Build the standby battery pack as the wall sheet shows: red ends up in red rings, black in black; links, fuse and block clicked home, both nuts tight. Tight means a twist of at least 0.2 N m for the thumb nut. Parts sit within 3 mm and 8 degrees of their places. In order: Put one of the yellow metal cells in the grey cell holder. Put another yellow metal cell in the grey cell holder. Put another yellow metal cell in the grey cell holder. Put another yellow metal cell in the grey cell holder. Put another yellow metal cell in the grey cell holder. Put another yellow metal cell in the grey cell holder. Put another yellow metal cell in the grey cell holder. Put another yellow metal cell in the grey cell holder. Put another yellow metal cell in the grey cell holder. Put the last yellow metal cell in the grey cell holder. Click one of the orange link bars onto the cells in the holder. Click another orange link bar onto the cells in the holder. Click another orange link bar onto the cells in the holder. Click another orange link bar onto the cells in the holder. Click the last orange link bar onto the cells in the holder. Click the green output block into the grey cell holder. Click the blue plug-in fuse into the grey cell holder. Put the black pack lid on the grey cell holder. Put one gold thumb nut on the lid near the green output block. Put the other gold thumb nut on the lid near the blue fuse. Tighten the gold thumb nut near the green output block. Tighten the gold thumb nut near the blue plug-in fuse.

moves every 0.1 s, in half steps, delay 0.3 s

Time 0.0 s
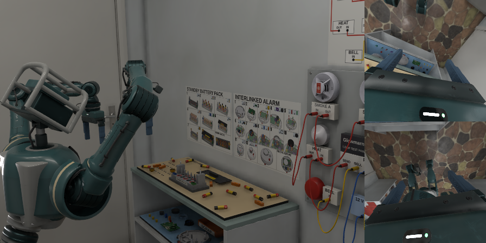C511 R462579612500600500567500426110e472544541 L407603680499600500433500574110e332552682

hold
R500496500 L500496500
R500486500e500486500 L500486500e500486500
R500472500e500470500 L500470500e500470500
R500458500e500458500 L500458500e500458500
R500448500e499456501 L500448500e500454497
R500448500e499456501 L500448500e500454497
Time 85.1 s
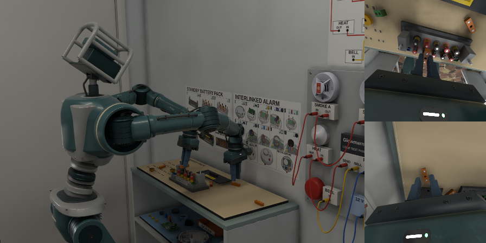C511 R555652691500600500431500428022e522573629 L497641708478597489549502413011e450563752

R500522500498500499500 L500508500
R500518500 L500510500
L500512500
R500504500 L500512500
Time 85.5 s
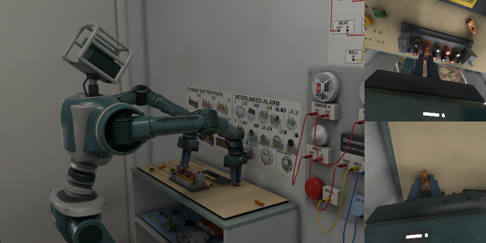C511 R556657691500600499430499428022e522576630 L497643709478597489550502413011e449564753

L500512500
L499514502
L499518502
L499522502
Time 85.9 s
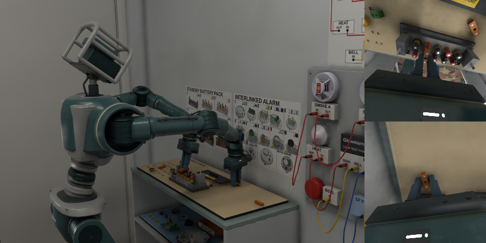C511 R556659691500600499430499428022e522577631 L497645708478597489550502413011e450565753

L499522502
hold
L499514502
L499506502
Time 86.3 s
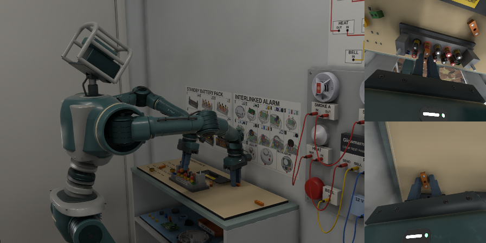C511 R555659691500600499430500428022e522577631 L497645708478597489550502413011e450566752

L499500502
L499496502
L499494502
hold
hold
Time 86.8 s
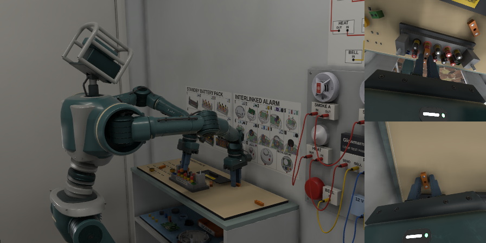C511 R556659691500600499430499428022e522577631 L497645708478597489550502413011e450566753

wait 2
L502498501
R500500500500500500477 L502500501502500501510
L500500500502500501505
hold
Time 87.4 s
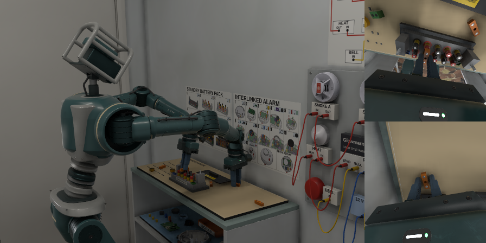C511 R556659691500600499430499428022e522577631 L497645708478597489550501413011e450565753

hold
L500500500
L500490500
L500478500
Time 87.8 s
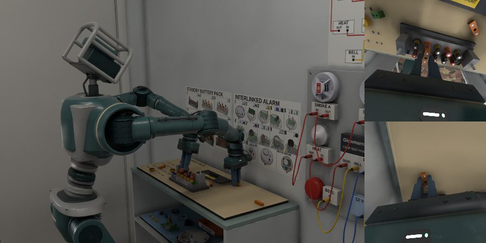C511 R556659691500600499430499428011e522577631 L497645708477597490550502413016e450565752

R497490501500498500500 L500464500
R492478502500494500500 L499456502
R478458505500484500500 L494458513503498495500
R462444507500472500500 L485470531510494492507
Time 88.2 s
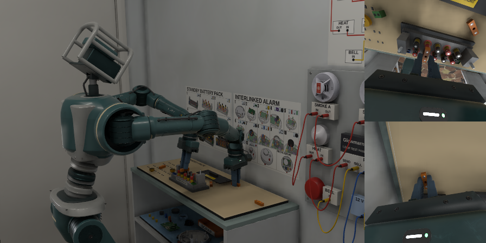C511 R556659691500600499430499428010e522577631 L497643708477597490550502413016e450564752

R438438512500454500500 L475482558516488486500
R417440518499440502500e499448487 L465490580522486481500
R402448520499430502500e495450497 L456498598527482477500
R393458522499426502500 L451508609529480473500
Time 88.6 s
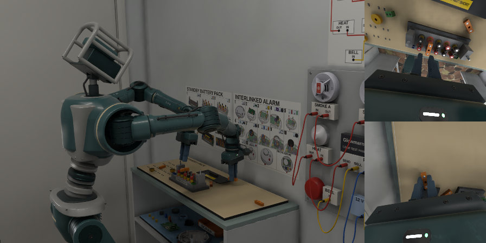C511 R553653692500600499436500423010e523571628 L496636710480597491551503414016e446559755

R391474522499424502500 L449518612527478472500e410478547
R393484522499426502500 L448524614526480471500e410494544
R404494519499432502500 L448532610526480471500e403530551
R415500517499440502500 L450538603523482472500e401564550
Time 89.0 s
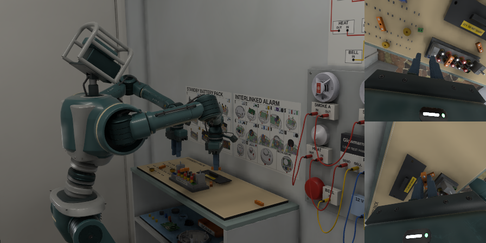C511 R532640696501600499482499402010e522561627 L487635730497600509563509423023e431552765

R434508514500452500500 L457542589519484474500e404578543
R449514510502464501500 L466544575517486478500e423566527
R468516505501476503500 L476542556514490483500e448546514
R482514503499486502500 L482540539510494488500e467538507
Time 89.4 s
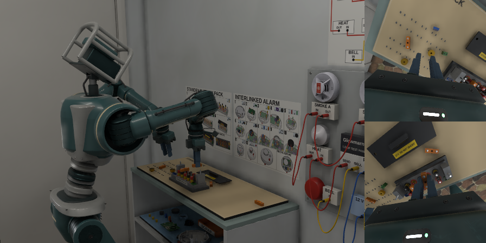C511 R514638700501600499526498404010e520559631 L477640750513596525573507433023e411557775

R493508503500494500500 L490530522507496493500e483532504
L494522513e489526502
R500500500 Le494512501
hold
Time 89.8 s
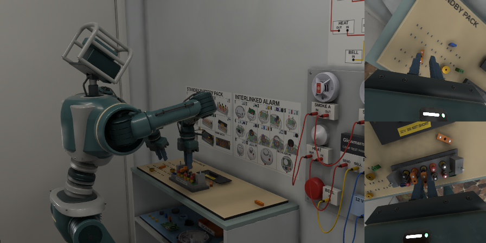C511 R504641702500600499549499413010e519560634 L471649765525590536580502440023e398568779

hold
hold
hold
R500502500 L500510500
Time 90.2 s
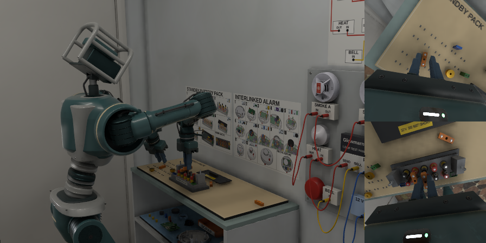C511 R504642702500600499550499413010e519560634 L470652766526589538580502441023e396571779

R500504500 L501518498501500498500
R500506500 L499524497
R502508501501500498500 L500524500
R500508500 L500522500
R500510500 L500518500
R500510500 L500510500
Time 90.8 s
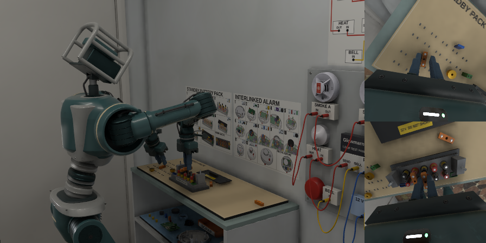C511 R504642702500600499550499413010e519561634 L470655766527588538580502441023e398573779

R500512500
R500512500
R500514500
R500518500
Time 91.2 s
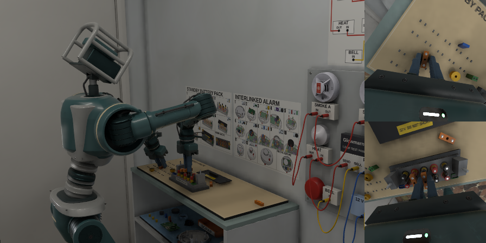C511 R504644702501600499550499413010e519562635 L470659766527588538580502441023e399575779

R500522500
hold
hold
R501514498
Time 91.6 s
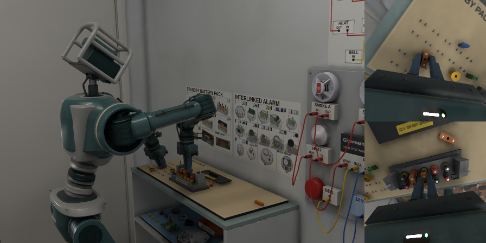C511 R504645702501600500550499413010e519562635 L470659766527588538580501441023e399575779

R501506498
R500500500
R500494500
hold
hold
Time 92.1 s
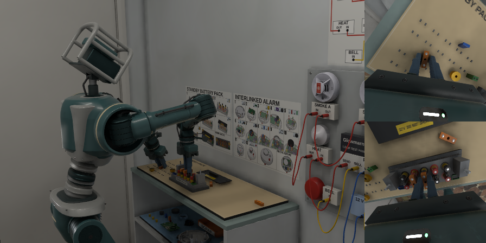C511 R504645702501600499550499413010e519563635 L470659766527588538580501441023e399575779

R500494500
hold
hold
hold
R500498500
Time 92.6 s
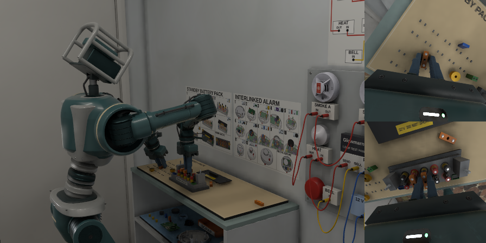C511 R504645702501600499550499413010e519562635 L470659766527588538580502441023e399575779

R500500500500500500510 L500500500500500500477
R500500500500500500505
hold
hold
hold
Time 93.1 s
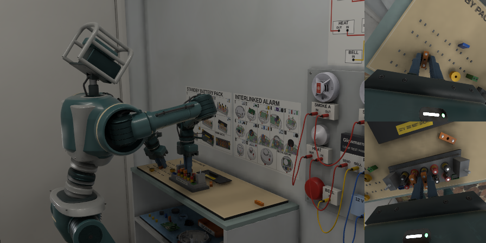C511 R504645702501600499550499413015e519562635 L470659766527588538580502441018e399575779

R500492500 L500490500
R502480497500502500500 L501478498
R515464484500512500500 L505458489500502500500
R533458467500522500507 L512442474500506500500e503470499
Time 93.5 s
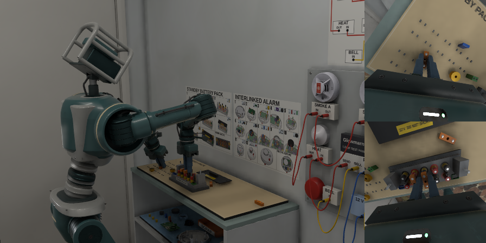C511 R504645702501600499550499413015e519562635 L470659766527588538580502441011e399575779

R556458446500536500500 L525428450497512501500
R574464429500548500500 L538424427499516502500
R586476418500556500500e515478414 L546432406499520502500
R589484414500558500500 L554444394500524500500
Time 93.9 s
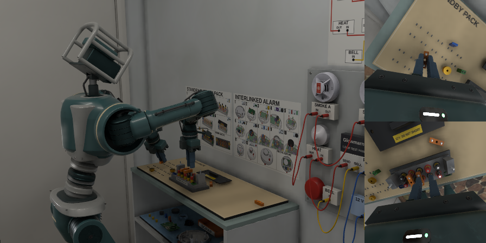C511 R507639699501600500543499410018e520558630 L471651764528588538579501439011e398571779

R590492413499558502500 L556460386500526500500e595470471
R591498411499556502500 L556474384500526500500e601474461
R592506412500558500500 L553486392500524500500e595484456
R590512413498558499500 L547496404498522499500e580496457
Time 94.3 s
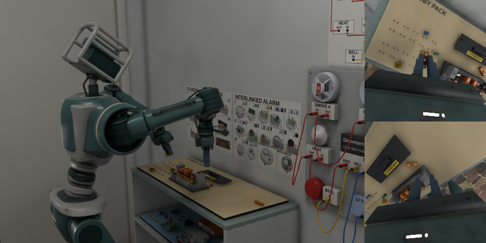C511 R526633680501600500501500400022e524554612 L482636743533589532568501427011e410565777

R590518413498558499500 L538508422498518499500
R590524413500556500500 L529518440500514500500
R586532415500554500500 L519528463501510498500
R581538419498552499500 L509532482
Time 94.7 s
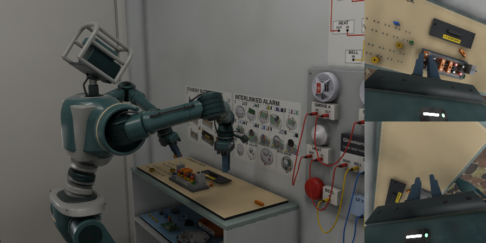C511 R545634662500600499460499408022e524555596 L492633722538589527555501417011e430561768

R570544431498546499500 L500530496
R558546442500540500500 L500522500
R543546456500530500500
R529542469501520498500 L500504500
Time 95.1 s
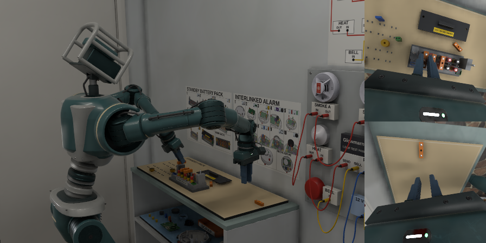C511 R560640647499600499432499427022e524561587 L496638715540588525550502414011e438564763

R518532483499512497500
R510522492498506499500
R504510498500502500500
hold
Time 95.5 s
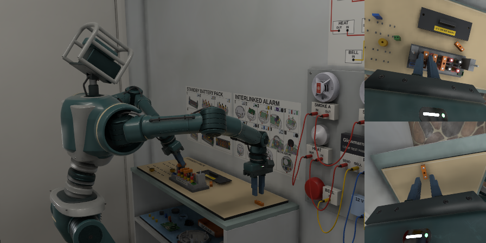C511 R570650636499600500416499445022e525567585 L496641715540588525550501414011e439566763

hold
hold
hold
R498510499 L502504501
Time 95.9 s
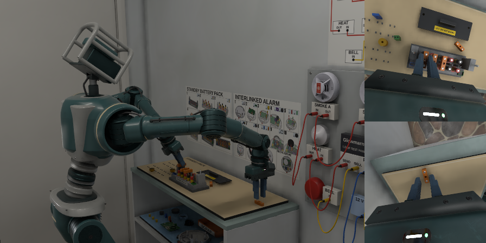C511 R571652636499600500415499447022e525568586 L496641715540588525550501414011e439566763

R497518501500502500500 L500506500499502502500
R497526501 L500508500
R500526500 L499508502
R498524499 L499508502
R498518499 L500510500
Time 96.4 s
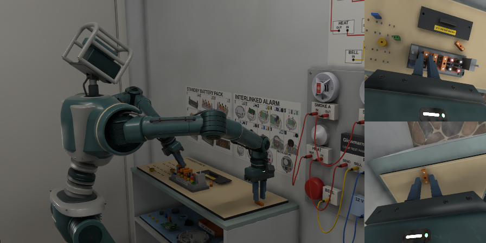C511 R571655636499600499415499448022e525569586 L496642715539589524550501413011e439567763

R500510500 L500510500
L500510500
L500512500
L500514500
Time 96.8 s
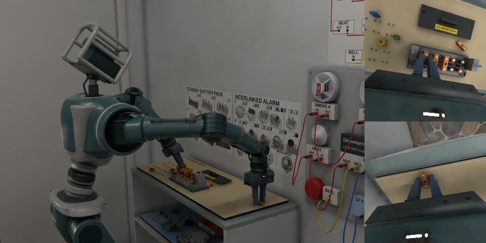C511 R571659635499600499415499448022e525571587 L496644715539589524550501413011e439568763

L500518500e504506498
L499522502e506506494
L499522502
hold
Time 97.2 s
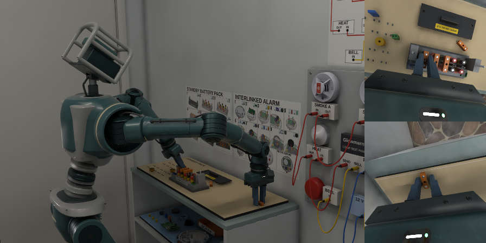C511 R571659635500600500415499448022e525571587 L496645715540588524550501413011e439569763

L499514502
L499506502
L500500500
L500496500
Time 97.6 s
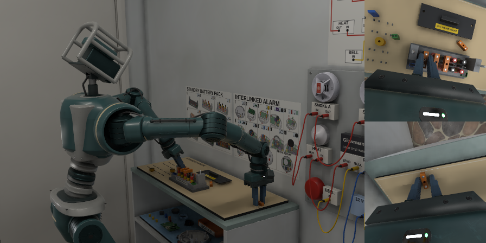C511 R571659635500600500415500448022e525571587 L496645715540588525550501413011e440568763

L500494500
hold
hold
L500496500
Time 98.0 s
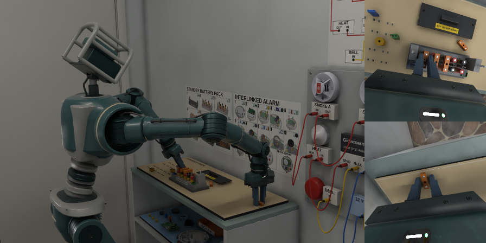C511 R571659635499600499415499448022e525571587 L496645715539589524550502413011e440568763

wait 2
L500500500
R499500502500500500477 L500502500499500497510
L500502500498500499505
L500502500500500500500
L500502500
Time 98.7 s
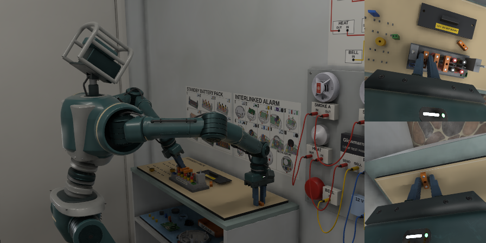C511 R571659635499600499415499448022e525571587 L496645715539589524550502413011e440568763

R500500500 L498500499
R497492501500498500500 L498490499
R494480506500494500500 L499476502
R486460515500488500500 L496454507497500501500
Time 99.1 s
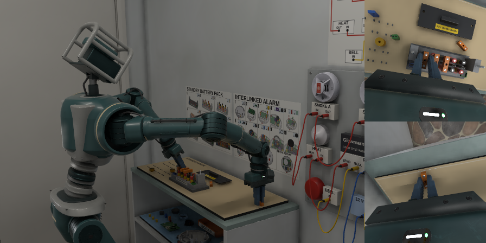C511 R571659636499600500415499448010e525571587 L496645715540589524550501413016e439568763

R474444526500480500500 L490438515493502500500
R454434542500466500500 L481432530487506501500e434464536
R438434555499454502500 L473442542483508501500e410470547
R425440568499446502500 L471464548480508501500
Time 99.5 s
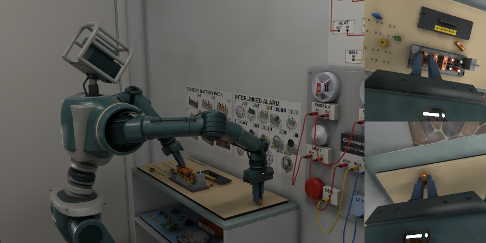C511 R569655637500600500417499444010e525569586 L495640716540589524549501413016e438566764

R419448574499440502500 L475488543483508501500
R414460578500438500500 L482506529489506502500
R413466580500438500500 L490512515494502501500
R411476579499436502500 L497510508
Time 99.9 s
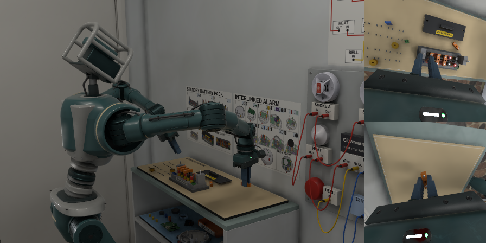C511 R558642648500600499437499422010e524562586 L490629723540591512546491411016e421560772

R411482579501436503500
R410488580501436503500e501488565
R411494579500436500500e497488574
R416500575500440500500e496494573
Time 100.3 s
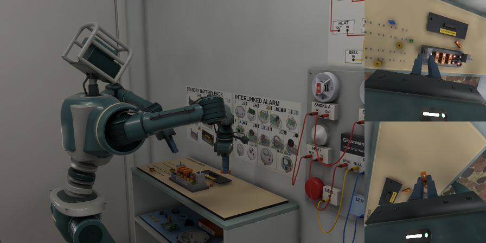C511 R540634664500600499478499402010e525558595 L488630727539592505543487411016e414563776

R426508567502448501500
R439514554502456501500
R454522542502464501500
R471528527500478500500
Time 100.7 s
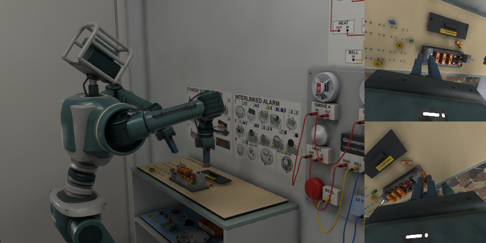C511 R524633678500600498519498402010e524556610 L488630728539592505543487411016e414563776

R487536513500488500500
R495530504
R499522502
R500510500
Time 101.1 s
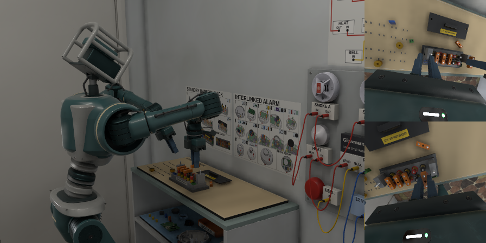C511 R511637689500600499548499412010e524559620 L488630728539592506544487411016e414563776

hold
hold
R500500500
hold
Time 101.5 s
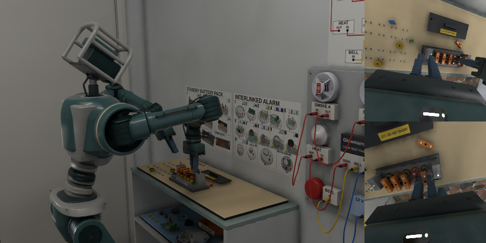C511 R511642690500600499550499413010e524562622 L488630728539592506543487411016e414563776

hold
R500502500
R499504497
R499506497
R500508500500502500500
R500508500
R500510500
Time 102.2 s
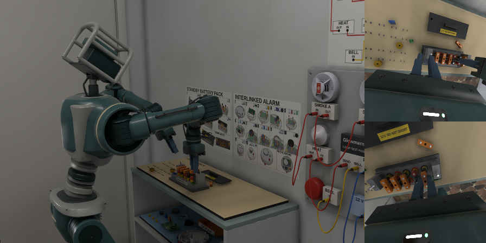C511 R511642690500600499550499413010e524562621 L488630728539592506543487411016e414563776

R500510500
R500512500
R500512500
R500514500
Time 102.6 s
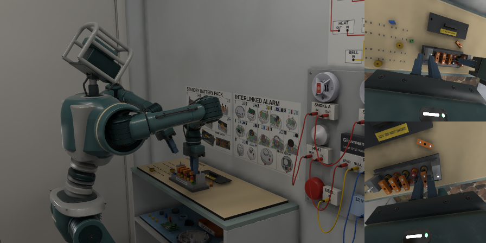C511 R511644689500600499549499413010e524563622 L488630728539592506544487411016e414563776

R500518500
R498522499
R500522500
hold
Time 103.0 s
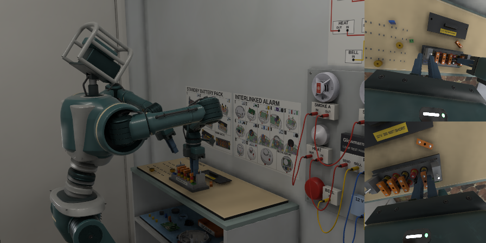C511 R511645690501600499549499413010e524564622 L488630727539592506543487411016e414563776

R500514500
R500506500
R500500500
R500496500
R500494500
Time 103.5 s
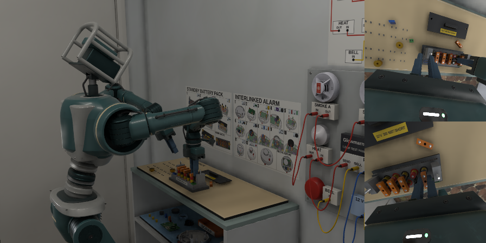C511 R511645690501600499549499413010e524564622 L488630727539592506543487411016e414563775

hold
hold
hold
hold
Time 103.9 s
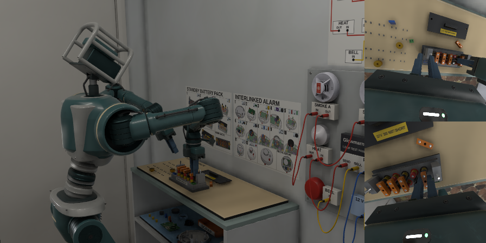C511 R511645690500600499549499413010e524564622 L488630728539592505543487411016e414563776

R500500500
R500502500500500500510
R500502500502500501505
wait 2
R498500499
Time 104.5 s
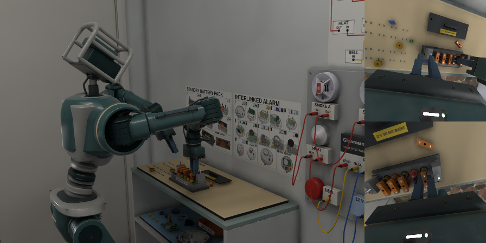C511 R511645690500600499549499413015e524564622 L488630727539592506543487411016e414563775

R498492499e498490503 L501502503498498503500
R500480500497502501500 L503504509496494509511
R506462502497514501500 L509512520494488517500
R511450502496532500507 L512520529491484525500
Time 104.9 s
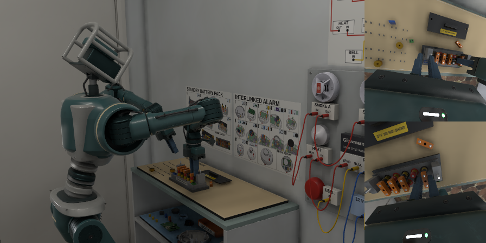C511 R511645690500600499549500413015e524564621 L488630728539592506544487411016e414563775

R517446504494556498500 L517534537489478531500
R522452507492574497500 L518544542489474536500
R528466508489588495500e487472525 L515554540493476533500
R528482508487594494500 L512558534496480528500
